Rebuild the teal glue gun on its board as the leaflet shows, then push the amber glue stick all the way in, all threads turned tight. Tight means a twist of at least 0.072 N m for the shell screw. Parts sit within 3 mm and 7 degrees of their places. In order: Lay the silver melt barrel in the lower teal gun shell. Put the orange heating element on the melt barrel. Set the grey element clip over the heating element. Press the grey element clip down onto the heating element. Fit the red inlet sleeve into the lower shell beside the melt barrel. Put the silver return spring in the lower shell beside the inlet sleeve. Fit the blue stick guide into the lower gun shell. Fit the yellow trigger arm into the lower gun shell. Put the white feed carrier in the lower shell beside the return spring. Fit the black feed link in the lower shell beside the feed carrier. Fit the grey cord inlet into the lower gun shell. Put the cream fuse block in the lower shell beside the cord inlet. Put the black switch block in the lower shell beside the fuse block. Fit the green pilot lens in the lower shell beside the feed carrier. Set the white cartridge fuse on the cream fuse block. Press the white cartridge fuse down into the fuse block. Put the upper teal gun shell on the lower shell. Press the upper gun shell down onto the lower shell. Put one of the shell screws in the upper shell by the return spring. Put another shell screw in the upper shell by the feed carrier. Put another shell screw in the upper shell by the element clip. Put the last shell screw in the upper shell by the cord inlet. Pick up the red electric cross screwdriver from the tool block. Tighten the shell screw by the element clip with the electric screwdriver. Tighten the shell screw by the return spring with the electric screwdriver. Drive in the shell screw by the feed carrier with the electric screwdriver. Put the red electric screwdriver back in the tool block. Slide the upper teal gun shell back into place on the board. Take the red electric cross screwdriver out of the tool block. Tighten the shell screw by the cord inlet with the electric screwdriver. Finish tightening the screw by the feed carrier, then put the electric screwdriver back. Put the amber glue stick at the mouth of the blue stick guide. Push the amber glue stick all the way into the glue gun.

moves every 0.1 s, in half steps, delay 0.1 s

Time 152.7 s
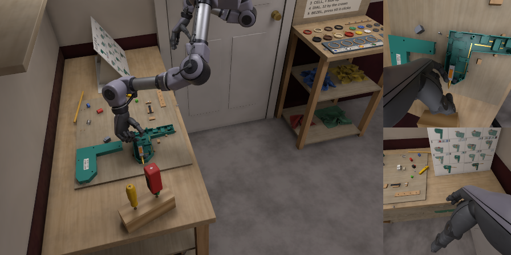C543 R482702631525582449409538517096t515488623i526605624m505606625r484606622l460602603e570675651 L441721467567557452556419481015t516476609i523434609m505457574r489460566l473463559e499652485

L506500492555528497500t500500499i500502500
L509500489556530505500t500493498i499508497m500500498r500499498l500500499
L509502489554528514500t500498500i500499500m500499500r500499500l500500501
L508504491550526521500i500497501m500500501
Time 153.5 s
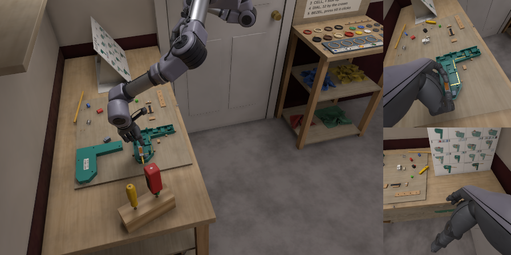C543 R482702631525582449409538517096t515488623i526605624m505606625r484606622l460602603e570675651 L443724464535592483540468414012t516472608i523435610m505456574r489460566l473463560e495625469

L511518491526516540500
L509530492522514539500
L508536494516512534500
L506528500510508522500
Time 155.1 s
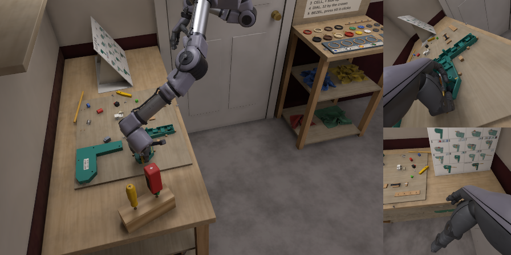C543 R482702631525582449409538517096t515488623i526605624m505606625r484606622l460602603e570675651 L444741463500600501533501405012t516472608i523435610m505456574r489460566l473463560e496641477

hold
hold
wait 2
L498500499
L498502496
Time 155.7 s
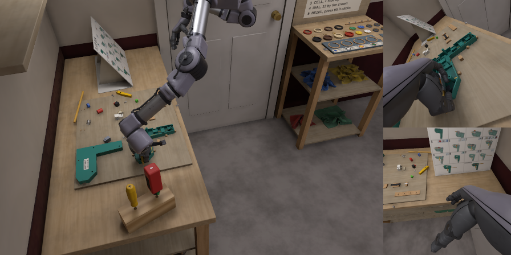C543 R482702631525582449409538517096t515488623i526605624m505606625r484606622l460602603e570675651 L444742463500600501533500405012t516472608i523435610m505456574r489460566l473463560e496642478

hold
L500504500
hold
L500500500
Lt499501501
hold
Lt499501501
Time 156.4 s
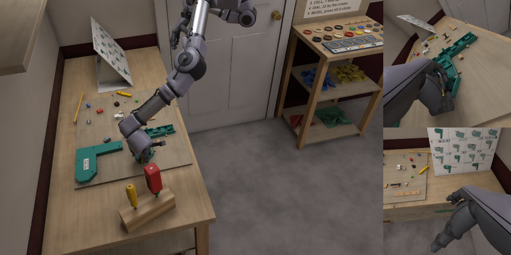C543 R482702631525582449409538517096t515488623i526605624m505606625r484606622l460602603e570675651 L444742463500600500533500405012t516472608i523435610m505456574r489460566l473463560e495643478

hold
Lt499502501
Lt500499500i500502500
Lt500496500i500505500
hold
Lt500496500i500505500
Li500505500
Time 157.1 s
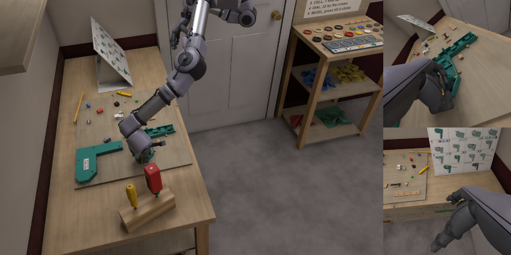C543 R482702631525582449409538517096t515488623i526605624m505606625r484606622l460602603e570675651 L444742463500600500533500405006t515469608i522439610m505456574r489460566l473463560e495643478

Lt500498500i500505500
Lt500502500i500501500
Lt500499499i500502498m500500499r500500499l500500499
Lt501497498i500503497m500500497r500500497l500500497
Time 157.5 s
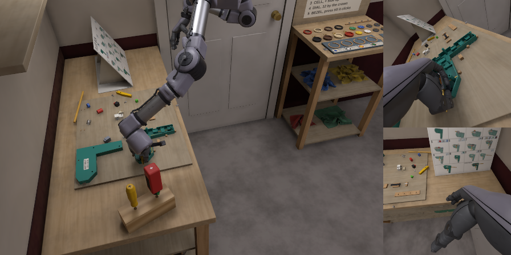C543 R482702631525582449409538517096t515488623i526605624m505606625r484606622l460602603e570675651 L444742463500600501533500405004t515468608i522443610m505456574r489460566l473463560e495643478

Li500503498
Lt501496499i500503499m500500497r500500497l500500497
Lm500500497r500500497
Li500503499m500500497l500500498
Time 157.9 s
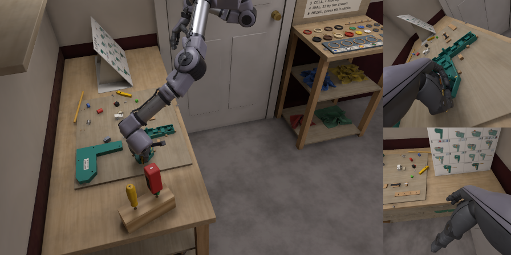C543 R482702631525582449409538517096t515488623i526605624m505606625r484606622l460602603e570675651 L444742463500600501533500405002t516467607i522444609m505456571r489459562l473463556e495643478

Li500504499m500500497r500500497l500500498
L502496501m500500497l500500498
L502492501t500496499m500500497r500499498l500499498
L500490500
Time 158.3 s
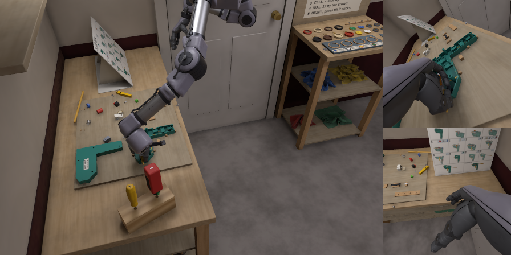C543 R482702631525582449409538517096t515488623i526605624m505606625r484606622l460602603e570675651 L444741463500600500533500405001t516467608i522445609m505456567r488459559l473462554e495642478

L497486500
L498484499t501496499i500504499m500499499r500499499l500499499
L501482498
L500478500
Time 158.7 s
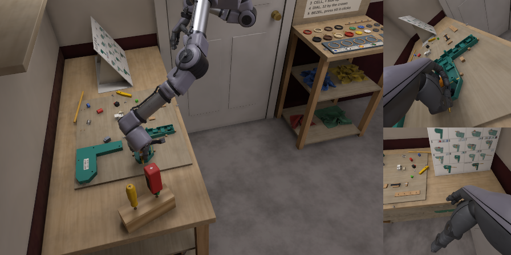C543 R482702631525582449409538517096t515488623i526605624m505606625r484606622l460602603e570675651 L444738463500600500533500405001t515466608i522445610m505455565r488458558l473461552e497639476

L500474500
L500472500
L502474501
L500484500
